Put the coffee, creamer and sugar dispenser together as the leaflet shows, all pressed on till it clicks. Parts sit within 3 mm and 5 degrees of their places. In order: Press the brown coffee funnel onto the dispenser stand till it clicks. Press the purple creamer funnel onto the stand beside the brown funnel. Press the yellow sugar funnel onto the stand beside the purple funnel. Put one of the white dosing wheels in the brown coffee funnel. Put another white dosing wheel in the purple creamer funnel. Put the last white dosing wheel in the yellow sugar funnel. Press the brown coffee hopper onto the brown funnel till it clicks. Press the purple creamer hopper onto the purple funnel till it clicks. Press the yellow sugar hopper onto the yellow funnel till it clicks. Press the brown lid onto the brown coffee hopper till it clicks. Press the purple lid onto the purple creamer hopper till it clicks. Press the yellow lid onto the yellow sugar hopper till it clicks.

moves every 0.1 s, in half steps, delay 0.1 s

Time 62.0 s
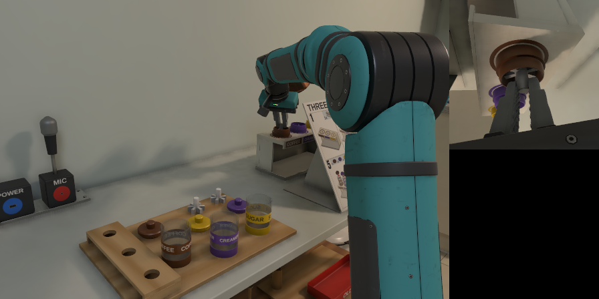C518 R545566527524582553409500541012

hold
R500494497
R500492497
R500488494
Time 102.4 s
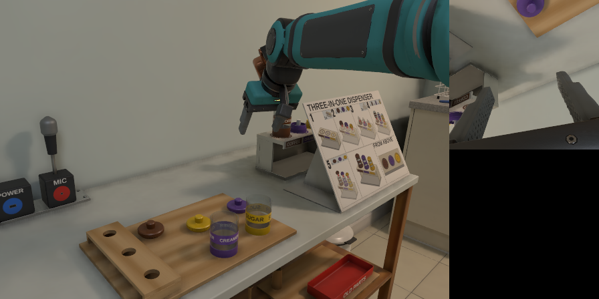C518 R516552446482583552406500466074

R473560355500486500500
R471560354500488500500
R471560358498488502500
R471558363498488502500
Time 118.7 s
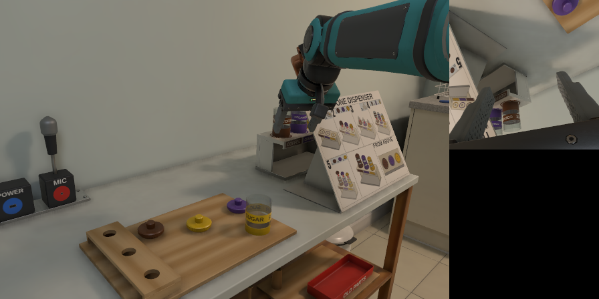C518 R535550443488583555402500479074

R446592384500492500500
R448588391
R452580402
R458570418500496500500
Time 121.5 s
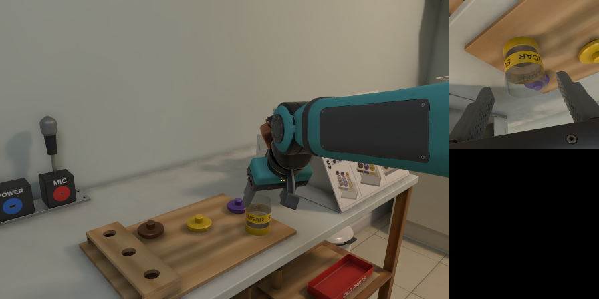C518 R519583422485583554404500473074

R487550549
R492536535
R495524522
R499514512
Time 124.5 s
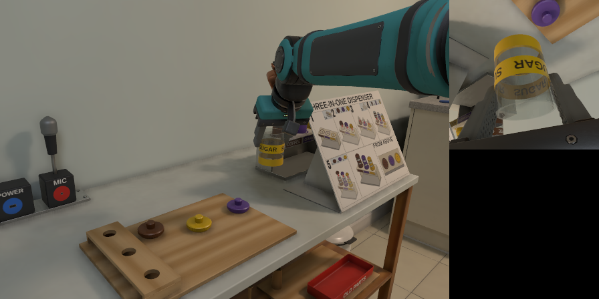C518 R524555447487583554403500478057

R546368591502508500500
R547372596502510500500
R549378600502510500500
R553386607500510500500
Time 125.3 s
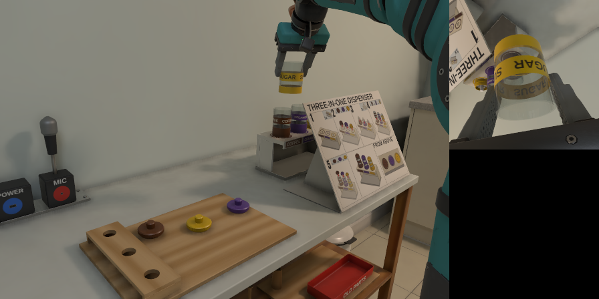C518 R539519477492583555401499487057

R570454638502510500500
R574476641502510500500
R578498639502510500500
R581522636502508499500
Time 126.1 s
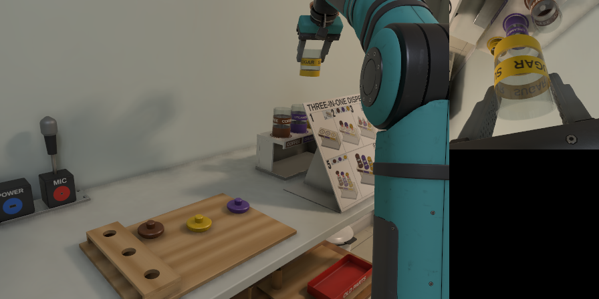C518 R561515518498583556400500496057

R583590606500508500500
R577596603502508499500
R572598598
R562592591502506499500
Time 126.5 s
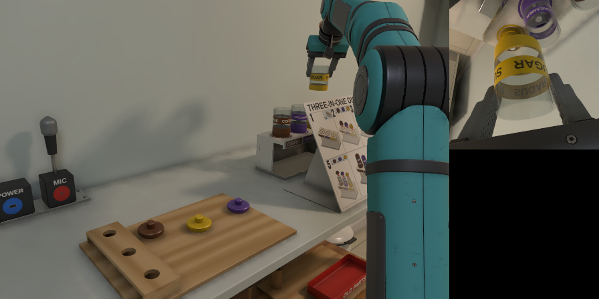C518 R573529535500583556400499500057

R549586582
R534572568500504500500
R521560556
R511540541
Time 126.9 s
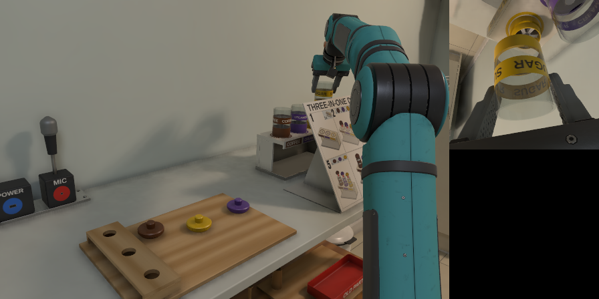C518 R582543549501583556400500503057

R505526528
R501512514
hold
hold
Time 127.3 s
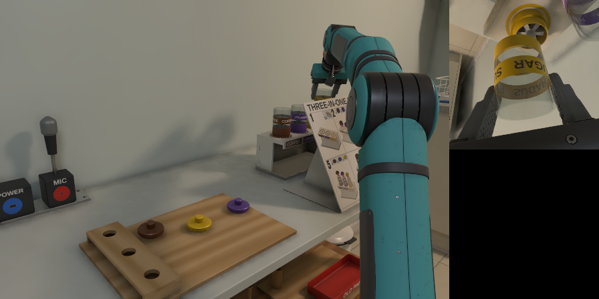C518 R583548555502583556400500504057

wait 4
R500496496
hold
hold
R492496501
R483500507
R473508513
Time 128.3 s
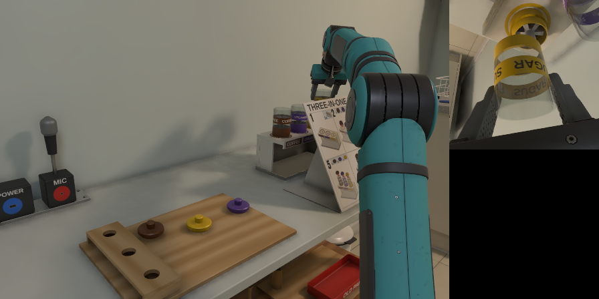C518 R582549555502583556400500504057

R470518516
R475528512
R483536507502500499500
R494536500
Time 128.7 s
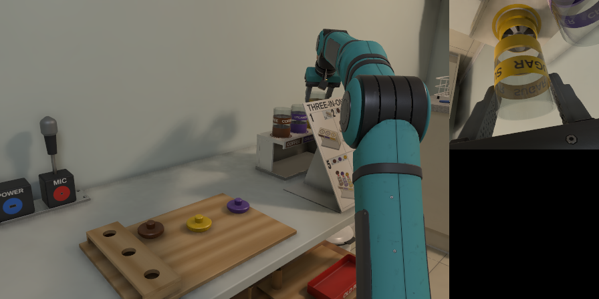C518 R578552558502583556400500504057

R499534496
R501530497
R501530497
R500530500
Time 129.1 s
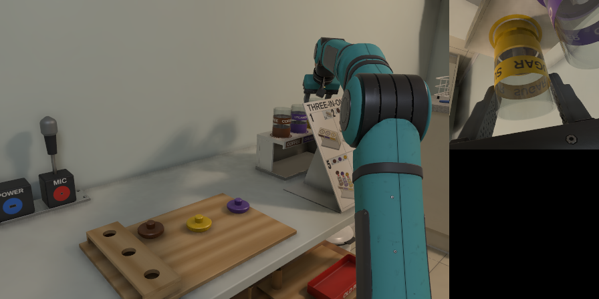C518 R578558558502583556400500504057

R501528502
R500528504
R500532506
R501536508
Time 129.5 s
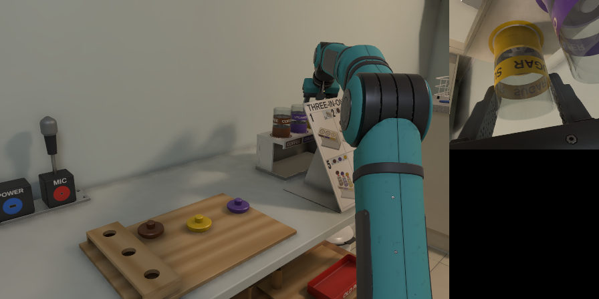C518 R578560558502582557400500504057

R501536508
hold
R500534506
R500522504
R500510500
R499500498
R500494496
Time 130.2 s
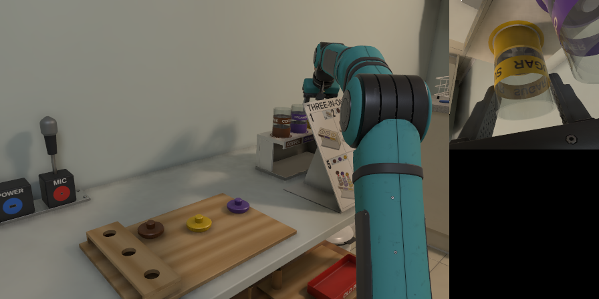C518 R578560558502582556400500504057

R500492494
hold
hold
hold
R500492494500500500512
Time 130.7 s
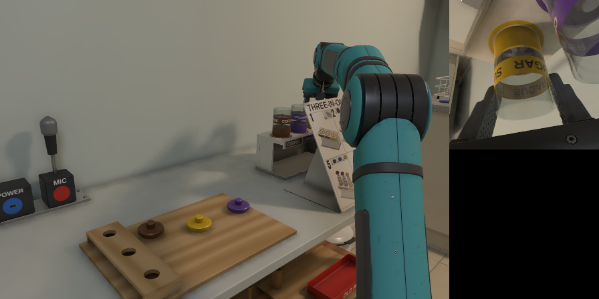C518 R578560558502582557400500504057

hold
hold
hold
R501494497
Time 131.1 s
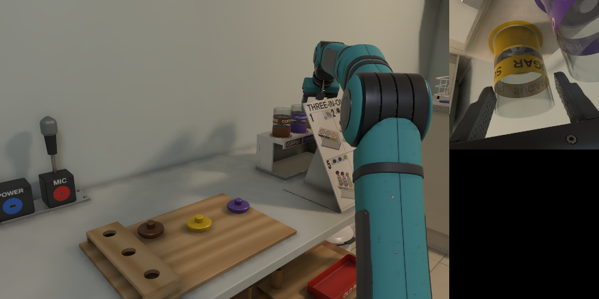C518 R578560558502582557400500504069

R501486493
R501468487
R499448477
R495430465
R487420451500498500500
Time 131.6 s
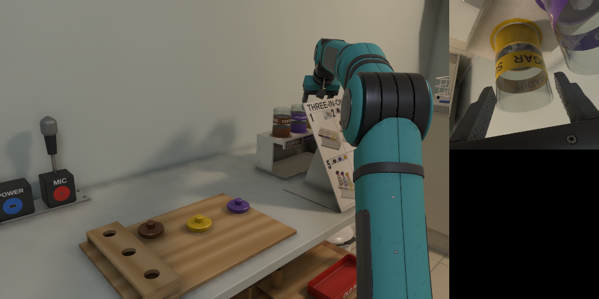C518 R578557557502583556400500504069

R470416435500496500473
R449420415500492500500
R429432397500490500500
R415444383500488500500
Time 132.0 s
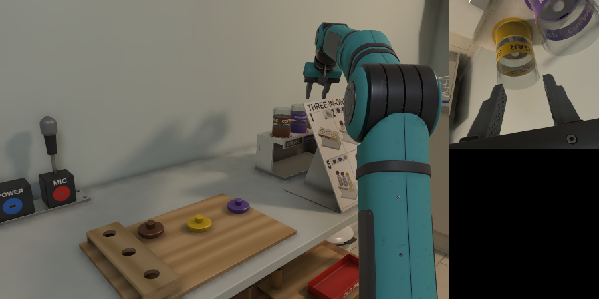C518 R574545549501583556400500502042

R406458377500486500500
R398470373500484500500
R396480372500482500500
R395488371500482500500
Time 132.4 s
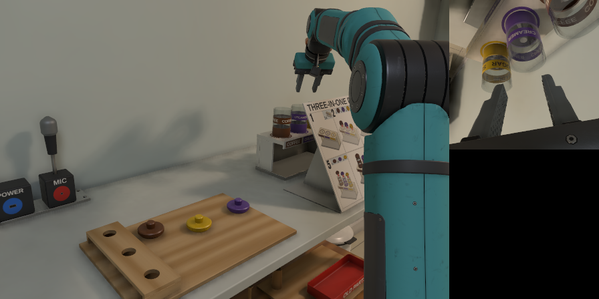C518 R561538531498582557400501496042

R397498371499482502500
R398506370499480502500
R399514370499480502500
R399520370500478500500
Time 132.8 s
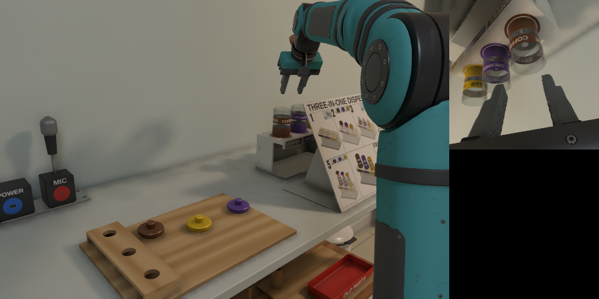C518 R545538513493582556401500486042

R399526370500478500500
R401532370500478500500
R401538371500478500500
R403542373498478500500
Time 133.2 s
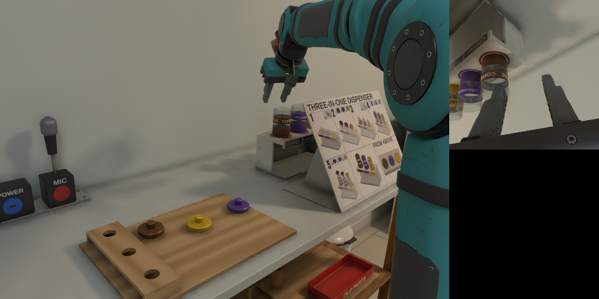C518 R530542494486582555403501475042

R403546373498476500500
R405548374498478502500
R405552373500478502500
R407554374500478502500
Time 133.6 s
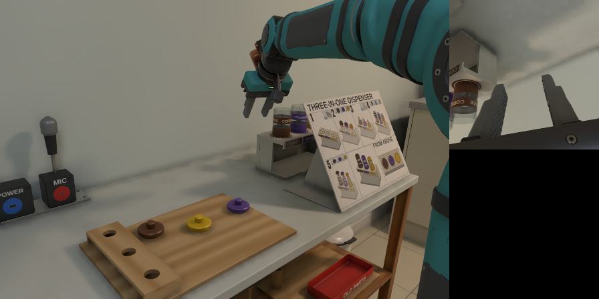C518 R515549475480582553407501464042

R406556376500478500500
R407558377500478500500
R406560378500478500500
R407562379500480502500
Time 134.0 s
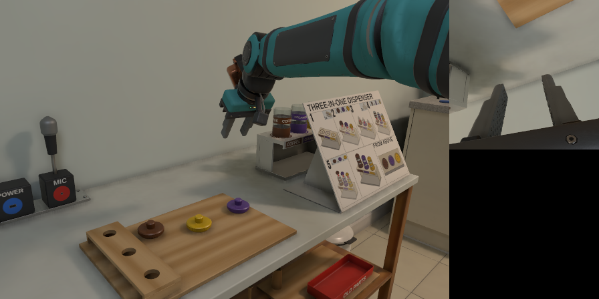C518 R501557457475582551411501454042

R407562380500480502500
R408564381498482502500
R408566383498482502500
R407566386498484501500
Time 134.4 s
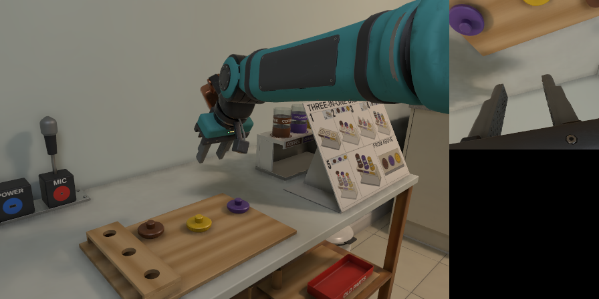C518 R487567439469582548416501446042

R411564395500486502500
R417560404500488500500
R428552420500490500500
R439544435
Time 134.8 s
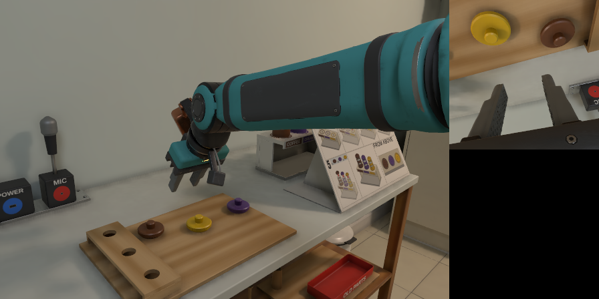C518 R473577423466582546420501439042

R452534453499494502500
R467526468
R479516482
R489506490
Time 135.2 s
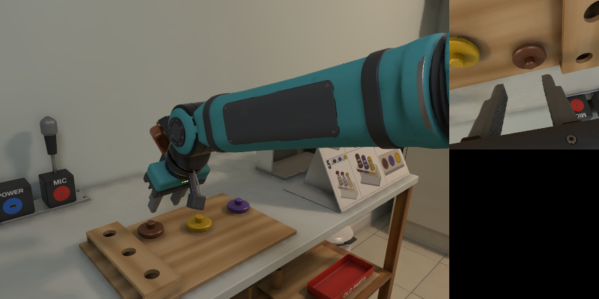C518 R465583415464582544423501437042

hold
hold
R501498498
hold
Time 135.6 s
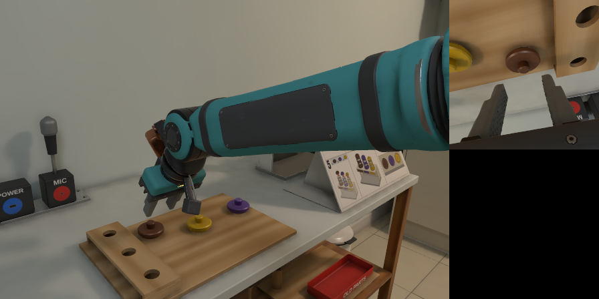C518 R463584413464582544423500436042

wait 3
R502498501
hold
R502500501
hold
hold
R496506505
R492518512
R480538525
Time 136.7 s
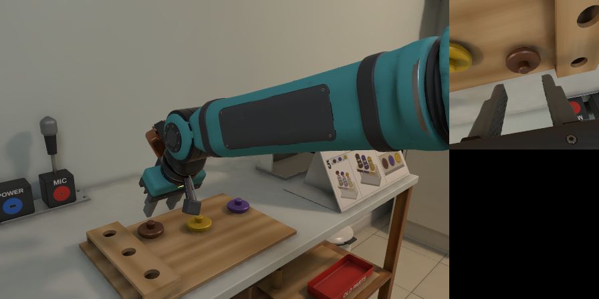C518 R463585414464582544423500436042

R473554535
R469560538
R470558536
R478544526
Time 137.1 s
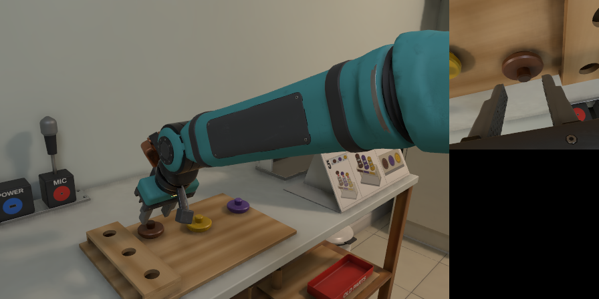C518 R459593419464582544423500436042

R482530519
hold
R496506505
hold
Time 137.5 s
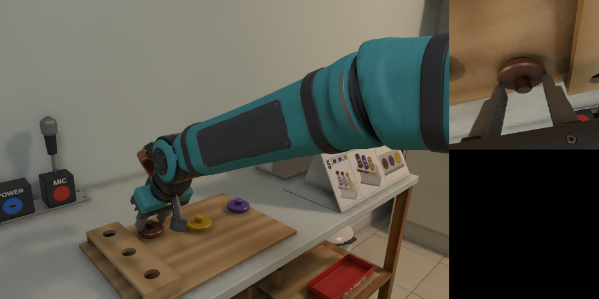C518 R456598422464582544423500436042

hold
R501498498500500500460
R501498498500500500460
R501498498500500500471
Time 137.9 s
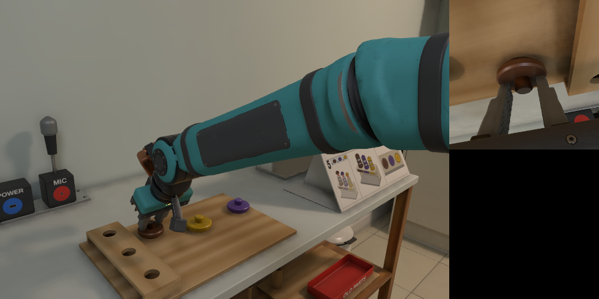C518 R456598422464582544423500436020

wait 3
R502490501
R505482504
R515468516500502500500
R528456534500504500500
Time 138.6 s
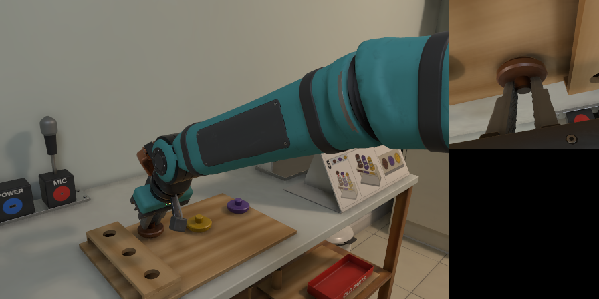C518 R456597422464582544423500436018

R547444557500506500500
R564434578500508500500
R575428594500512500500
R583424604502514501500
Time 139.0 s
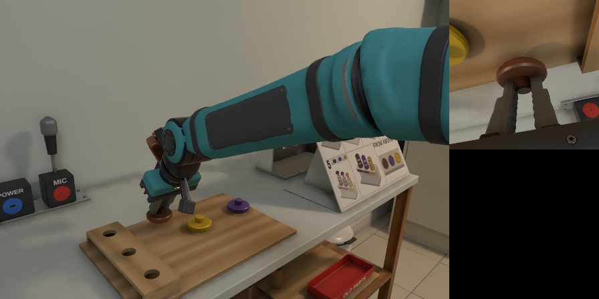C518 R462590429465582544421500438018

R588424610503516499500
R591424613502518499500
R593424615501520498500
R592424615500520498500
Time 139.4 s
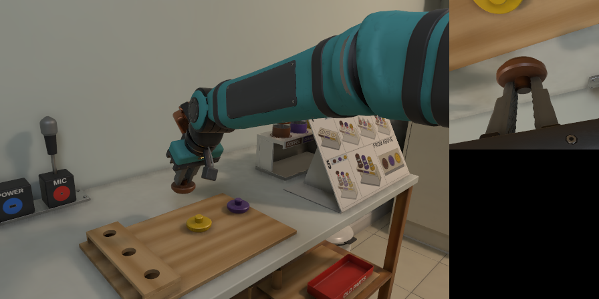C518 R474580445468582547417500444018

R593424616500520500500
R593426615502522500500
R593426614502522500500
R594426615502522498500
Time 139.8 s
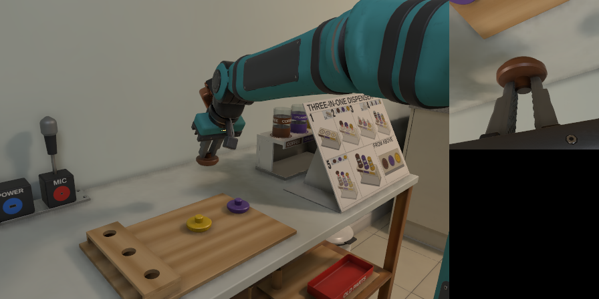C518 R488568463473582550412499453018

R593426614502522498500
R594426615500522498500
R593428614500522500500
R594428614500520500500
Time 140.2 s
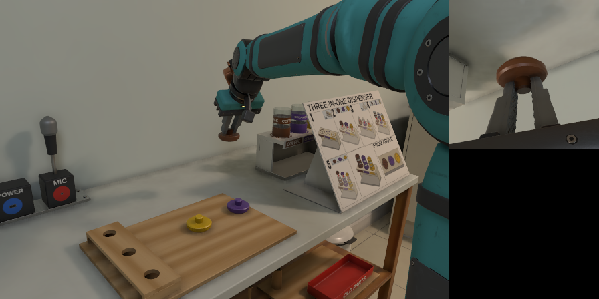C518 R502558480479582553407500463018

R595432615502520500500
R598436615502518498500
R600448612502518498500
R601458610502516500500
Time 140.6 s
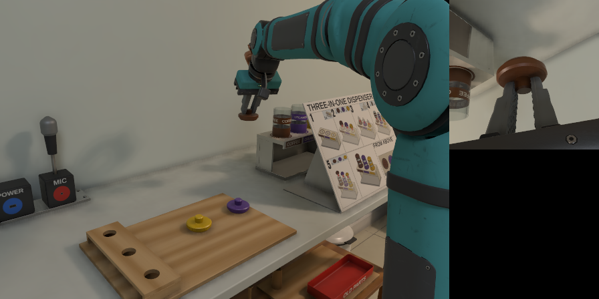C518 R516548498484583554404499473018

R597472600502514500500
R588480589502512500500
R576486573
R561488560502506500500
